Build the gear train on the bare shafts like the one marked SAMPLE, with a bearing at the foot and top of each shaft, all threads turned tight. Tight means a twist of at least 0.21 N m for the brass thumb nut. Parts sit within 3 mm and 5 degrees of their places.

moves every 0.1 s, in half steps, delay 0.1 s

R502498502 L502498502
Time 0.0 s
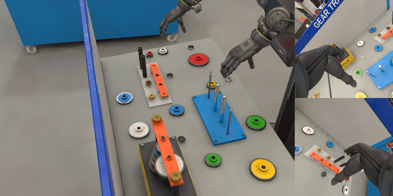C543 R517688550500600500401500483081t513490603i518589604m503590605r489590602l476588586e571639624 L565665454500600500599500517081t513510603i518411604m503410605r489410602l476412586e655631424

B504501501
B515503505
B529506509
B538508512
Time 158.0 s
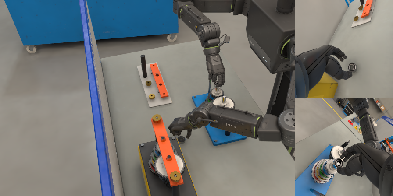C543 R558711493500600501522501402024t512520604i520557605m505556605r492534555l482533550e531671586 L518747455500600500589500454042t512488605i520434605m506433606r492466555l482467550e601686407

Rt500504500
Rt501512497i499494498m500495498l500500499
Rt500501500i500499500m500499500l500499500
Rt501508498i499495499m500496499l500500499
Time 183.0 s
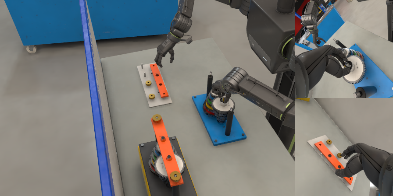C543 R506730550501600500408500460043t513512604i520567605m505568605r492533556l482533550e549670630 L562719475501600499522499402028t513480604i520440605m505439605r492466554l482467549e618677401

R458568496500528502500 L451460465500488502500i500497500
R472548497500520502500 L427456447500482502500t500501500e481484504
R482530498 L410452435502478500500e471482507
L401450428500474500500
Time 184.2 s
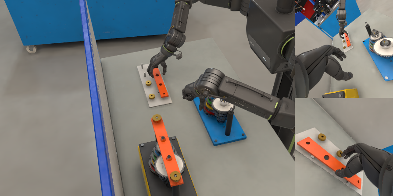C543 R497744548500600500403500478044t513511604i520568605m505568605r492534556l482533550e543676622 L531701453500600501546500411048t513491604i520431605m505430605r492466555l482467550e607672404

hold
hold
R502514502500502500500
R502530502
R502540502 L502498502
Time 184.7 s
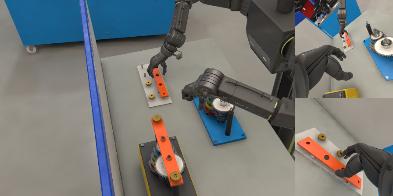C543 R497745548500600500402500478044t513511604i520568605m505568605r492534556l482533550e543676622 L531701453500600500546500411048t513491604i520431605m505430605r492466555l482467550e607672404

R504538502
R502528502
R502518502
R502508500
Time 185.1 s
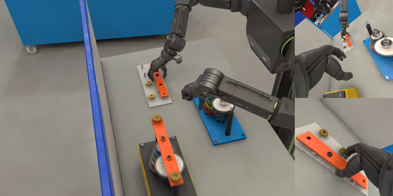C543 R497751549500600500402500479044t513511604i520568605m505568605r492534556l482533550e542679621 L531701453500600500546500411048t513491604i520431605m505430605r492466555l482467550e607672404

R502504500
hold
hold
hold
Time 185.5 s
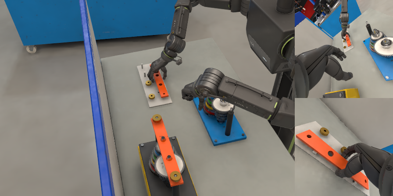C543 R497752548500600500402500479044t513511604i520568605m505568605r492534556l482533550e542680621 L531701453500600500546500411048t513491604i520431605m505430605r492466555l482467550e607672404

R502498500500498500500t500506500i500494500m500494500
Rt500511500i500489500m500489500
Rt500504500i500498500m500498500
Rt501511498i499496499m500496498r500500498l500500498
R504500500t502520495i499492498m500492497l501500498
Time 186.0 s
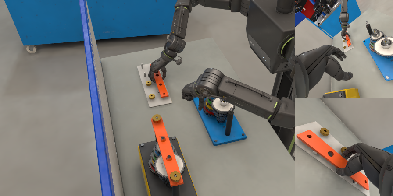C543 R497752548500600500402500478034t513516605i520563606m505562606r492534556l482533550e542680621 L531701453500600500546500411048t513491604i520431605m505430605r492466555l482467550e607672404

Rt502525492i499488497m499488496r500500497
Rt502523493l501501498
Rt502524493i498486497m499486496r500500498
R502496502r500500498l500500498
R502492500m500487496r500500498l500500498
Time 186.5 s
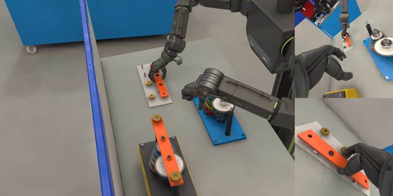C543 R497752548500600500403500478031t513519604i520562605m505562605r492534552l483533547e542680621 L531701453500600500546500411048t513491604i520431605m505430605r492466555l482467550e607672404

R509478495i499487497r500500498e496484496
R518462484
R540448462t502525492r500500498l500501498
R564440440
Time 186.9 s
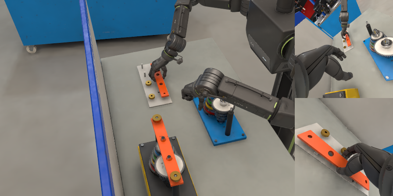C543 R498750547500600500403500478030t513518604i520561605m505561605r492534550l482533545e542678621 L531701453500600500546500411048t513491604i520431605m505430605r492466555l482467550e607672404

R580432423
R589430414r500501499l500501499e468458437
R591430413e466430416
R591432413e470402397
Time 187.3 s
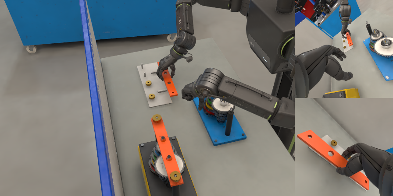C543 R509739536500600499402500478030t513518604i520561605m505561605r492534548l482534543e539674615 L531701453500600500546500411048t513491604i520431605m505430605r492466555l482467550e607672404

R591432413e481382384
R591430414t501525492r500501499e496374373
R593430415e515368367
R593430415e535368365
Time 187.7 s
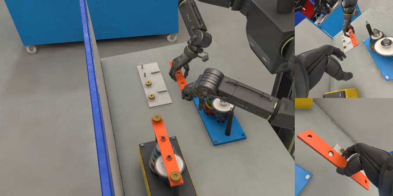C543 R524728521500600500403500478030t513518604i520561605m505561605r492535548l482535543e535657597 L531701453500600500546500411048t513491604i520431605m505430605r492466555l482467550e607672404

R593432415e551378370
R591432414e564390378
R591432414e569410390
R591432416e578420399
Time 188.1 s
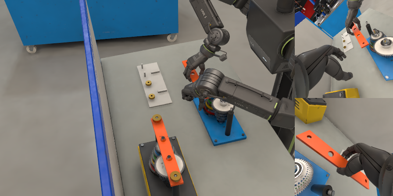C543 R539717507500600500402500478030t512518604i520561605m505561605r492536547l482535543e542636575 L531701453500600500546500411048t513491604i520431605m505430605r492466555l482467550e607672404

R584438424e571440417
R573446435e545472434
R557458449e514502455
R542468462e495520467
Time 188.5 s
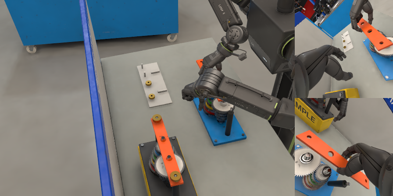C543 R552707493500600500402500478030t512518604i520561605m505561605r492536547l482535543e553625560 L531701453500600500546500411048t513491604i520431605m505430605r492466555l482467550e606672404

R529476475e494520477
R522482482
R517486490
R513490491
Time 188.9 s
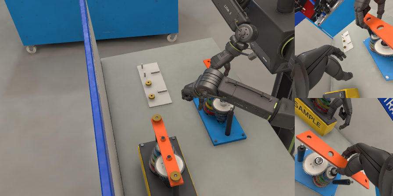C543 R558703488500600500402500478030t512518604i520561605m505561605r492536547l482535543e553627556 L531701453500600500546500411048t513491604i520431605m505430605r492466555l482467550e606672404

R509492495
R506494499t503525492i499488497
R504496500
R504496500
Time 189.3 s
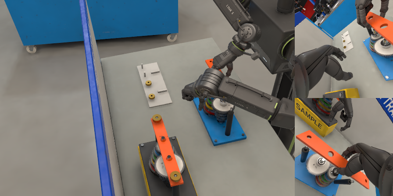C543 R560702486500600500402500478030t512518604i520561605m505561605r492536547l482535543e553627555 L531701453500600500546500411048t513491604i520431605m505430605r492466555l482467550e606672404

hold
hold
hold
R502520502498502500500
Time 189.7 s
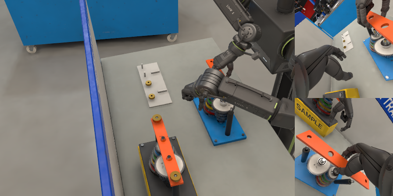C543 R560701486500600500402500478030t512518604i520561605m505561605r492536547l482535543e553627554 L531701453500600500546500411048t513491604i520431605m505430605r492466555l482467550e606672404

R502544502
R504558502498504500500e480538474
R504556502e474548475
R502546502e476544482
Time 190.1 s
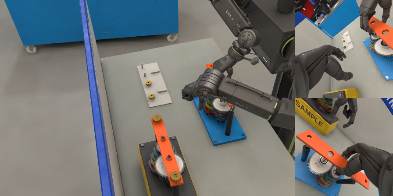C543 R560708485500600499402500479030t512518604i520561605m505561605r492536547l482535543e552630552 L531701453500600500546500411048t513491604i520431605m505430605r492466555l482467550e606672404

R502536504
hold
hold
hold
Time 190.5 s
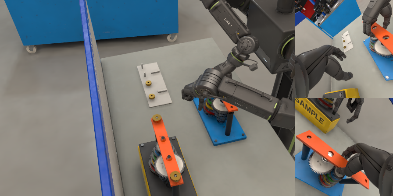C543 R560714486500600499402500480030t512518604i520561605m505561605r492536547l482535543e549636549 L531701453500600500546500411048t513491604i520431605m505430605r492466555l482467550e606672404

R502500502
hold
R502498502
R502502502
R502512502e492518495
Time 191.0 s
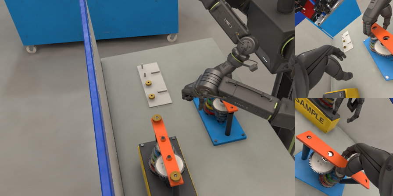C543 R560715486500600499402500480030t512518604i520561605m505561605r492536547l482535543e549636549 L531701453500600500546500411048t513491604i520431605m505430605r492466555l482467550e606672404

R502520502e487526493
R502526502e487528491
R502522502e491522493
hold
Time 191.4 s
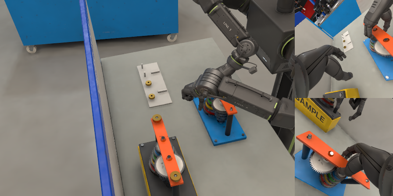C543 R560718485500600499402500480030t512518604i520561605m505561605r492536547l482535543e548639548 L531701453500600500546500411048t513491604i520431605m505430605r492466555l482467550e606672404

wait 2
Rt504525492
hold
R502500502t503519495i499491498m499491497 L499500506t500496500i500503500m500503500
Rt501507499i500497499m500497499 L490512523t500493500
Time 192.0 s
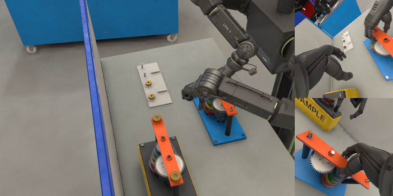C543 R560719485500600499402500480030t512518604i520561605m505561605r492536547l482535543e547641548 L531701453500600500546500411048t513491604i520431605m505430605r492466555l482467550e606672404

Rt500499500i500501500m500501500 L476526544500502500500t502476496i499512499m500511498r500500498l500500499e465502513
R502496502t500499500i500501500 L457544570500506500500t500495500i500503500m500502500r500500501l501500500e439502524
R502490502t500498500i500501500m500501500 L443558591500508500500t500506501i500498501m500499501r500500501l500500501e418508536
R502480504t500498500i500502500m500502500 L433566604500508502500i500495500l500500501
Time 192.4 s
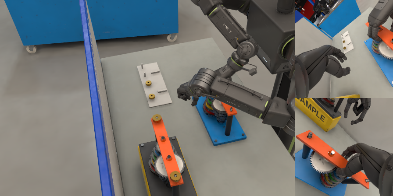C543 R560719485500600499402500480034t512516605i520563605m505563605r492536547l482535543e547640548 L526706461501600500544500410028t513478603i520438605m505437604r492466555l482467550e601672406

R499470508500498500500t500494500i500505500m500505500r500499501l500499501e503480514 L431570610500508502500
R489464525500488500500t500493500i500507500m500507500r500498503l500500502e494472544 L433570612500508502500
R477462546500476500500i500504500m500504500r500499505l500499503e493458574 L433570614500508502500
R463462569500464500500l501498503e483462613 L431570614500508502500
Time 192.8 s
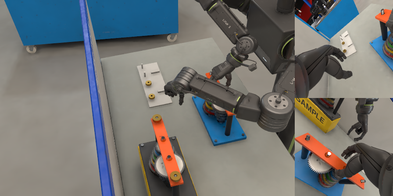C543 R559714487500600499403500476046t512510605i520569605m505569605r492534549l482535544e547638551 L515718478501600500540500408041t513487605i520434605m505434606r492466556l482467550e586675415

R453466586500456500500r500500502l501499504 L431570614500508502500
R448476595500452500500t501500500r500500502l500499503 L431572614500508502500
R448488597502450500500l500500503 L431570614500508502500
R448506595502450502500r500500502 L431570612500508502500
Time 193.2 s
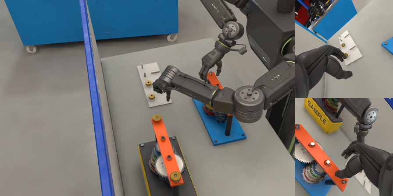C543 R551709501501600499412500453048t512509605i520569605m505570605r492534553l482533549e544633572 L503730496501600500536500407041t513487605i520434605m505434606r492466556l482467550e571681429

R451522590502450502500 L433570610500508502500
R458544580500450502500r500500502e497556634 L440562599
R463562573500450500500e501562615 L450552583500504502500
R472568560500456500500 L466536557502504504500
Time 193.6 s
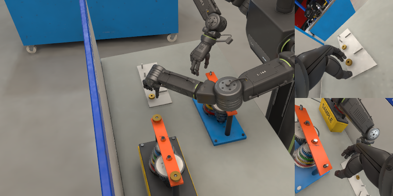C543 R543714515500600500429500430048t513509605i520569605m505570605r492534555l482533550e542640597 L491741513501600500532499405041t513487605i520434605m505434606r492466556l482467550e560688449

R479564546500464500500 L481522534
R487546529502474502500 L492510515
R492528515502484502500 L497502506500500502500
R497514506
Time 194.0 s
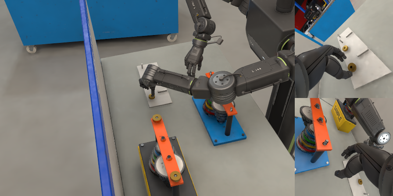C543 R539724523500600500445500417048t513509605i520569605m505570605r492534556l482533550e542649610 L488745519500600500530500405041t513487605i520434605m505434606r492466556l482467550e557691460

hold
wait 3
L504498498
R502498496
hold
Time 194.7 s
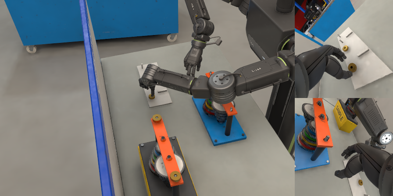C543 R538725523500600500446500416048t513509605i520569605m505570605r492534556l482533550e542650611 L487745520500600500530500405041t513487605i520434605m505434606r492466556l482467550e557691461

hold
hold
hold
L504516498
L504530498
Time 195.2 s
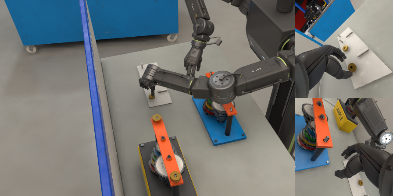C543 R538725523500600500446500416048t513509605i520569605m505570605r492534556l482533550e542650611 L488745520500600500530500405041t513487605i520434605m505434606r492466556l482467550e557691461

L504540498
L504536498
L504528498
L504518500
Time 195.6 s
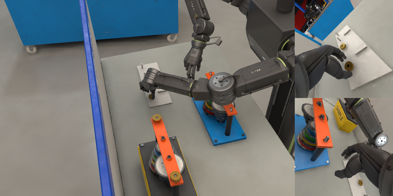C543 R538725523500600500446500416048t513509605i520569605m505570605r492534556l482533550e542650611 L488750519500600500530500405041t513487605i520434605m505434606r492466556l482467550e557694462

L502508500
hold
hold
hold
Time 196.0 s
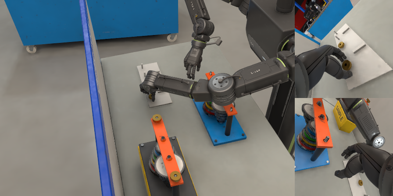C543 R538725523500600500446500416048t513509605i520569605m505570605r492534556l482533550e542650611 L488753519500600500530500405041t513487605i520434605m505434606r492466556l482467550e557696463

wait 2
L504498498
hold
L504496496
hold
L504498498
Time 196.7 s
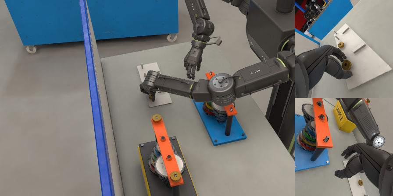C543 R538725523500600500446500416048t513509605i520569605m505570605r492534556l482533550e542650611 L488753519500600500530500405041t513487605i520434605m505434606r492466556l482467550e557696463

hold
hold
L502498500t500493500i500505501m500506500
L502498500500498500500t500487500i500511501m500512500
Li500512500m500511500
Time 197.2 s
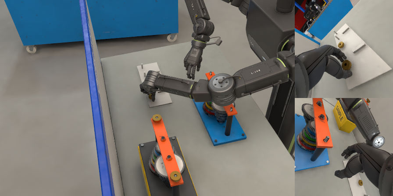C543 R538725523500600500446500416048t513509605i520569605m505570605r492534556l482533550e542650611 L488753519500600500530500405035t513484605i520436606m505438606r492466556l482467550e557696463

Lt500496499i500502499m500502499
Lt501491497i500501499m500502498r500500498l500500498
Lt501484495i499504498m500505497
L502494498t501483495i499507498m500507497r500500497l501500498
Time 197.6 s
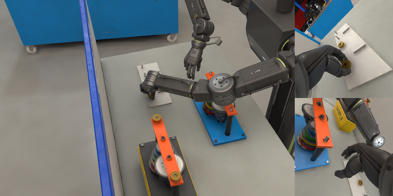C543 R538725523500600500446500416048t513509605i520569605m505570605r492534556l482533550e542650611 L488753519500600500531500405024t513478604i520440605m505442605r492466555l482467549e557696463

L504490498i499510498m500509497l501499498
L513476493r500500498e500482480
L526462482500498500500t501484495m500509497r500500498l500500498
L550450459500496500500r500500498l500500498
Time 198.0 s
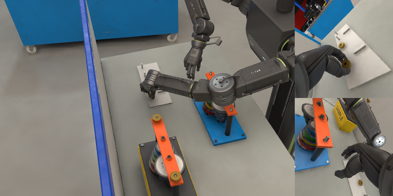C543 R538725523500600500446500416048t513509605i520569605m505570605r492534556l482533550e542650611 L488751519500600500531500405023t513477604i520441605m505443605r492466552l483466547e557695462

L578444439
L598440425500494500500t502484495r500500498l500500498
L609438418502494498500e565458366
L611436416502494498500e575456375
